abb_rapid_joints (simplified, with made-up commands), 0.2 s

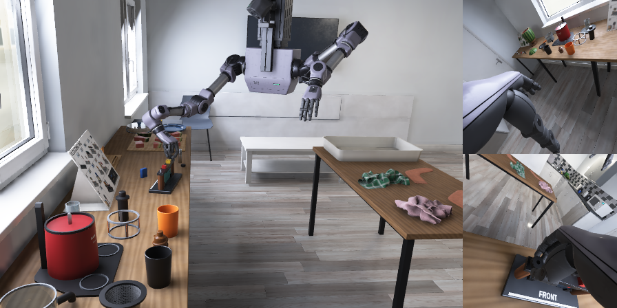R joints 44 19 49 49 -105 -103, 554 -354 123, 0 -1 -100, -12 99 0, 21, tips 15 30 125, 22 67 126, 5 64 126, -11 40 66, -27 38 59. L joints -25 133 126 52 -26 87, 517 347 407, 0 0 -100, -100 0 0, 96, tips 15 12 123, 26 -105 124, 5 -106 125, -16 -106 122, -40 -102 103. Torso joints 774. Base. Camera 2310 772 743, -88 -39 -28, -41 91 3
T_ROB_R: MoveAbsJ [43.7,18.6,49.0,49.1,-104.6,-102.8], v10, fine, tool0;
T_ROB_R: g_MoveTo 20.7;
T_ROB_R: Set_thumb [14.9,29.7,124.7];
T_ROB_R: Set_index [22.2,66.8,125.8];
T_ROB_R: Set_middle [5.0,64.0,125.9];
T_ROB_R: Set_ring [-11.3,40.4,65.9];
T_ROB_R: Set_little [-27.0,37.6,59.3];
T_ROB_L: MoveAbsJ [-25.3,132.8,126.3,51.7,-25.7,87.5], v10, fine, tool0;
T_ROB_L: g_MoveTo 96.0;
T_ROB_L: Set_thumb [15.0,12.0,123.1];
T_ROB_L: Set_index [25.9,-105.4,124.4];
T_ROB_L: Set_middle [5.0,-106.2,125.3];
T_ROB_L: Set_ring [-16.1,-106.3,121.7];
T_ROB_L: Set_little [-39.7,-102.0,103.2];
Set_torso [774.0];
Set_base [0.0,0.0,0.0];

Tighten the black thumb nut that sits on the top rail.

T_ROB_R: MoveAbsJ [31.5,22.2,68.6,55.6,-93.7,-76.1], v400, fine, tool0;
T_ROB_R: g_MoveTo 5.8;
T_ROB_R: Set_thumb [15.4,34.0,123.2];
T_ROB_R: Set_index [21.7,61.6,124.2];
T_ROB_R: Set_middle [5.0,61.7,124.3];
T_ROB_R: Set_ring [-11.3,40.4,64.9];
T_ROB_R: Set_little [-27.4,37.7,58.7];
T_ROB_L: MoveAbsJ [-25.3,132.7,126.3,51.7,-25.8,87.5], v10, fine, tool0;
Set_base [0.1,0.0,0.0];
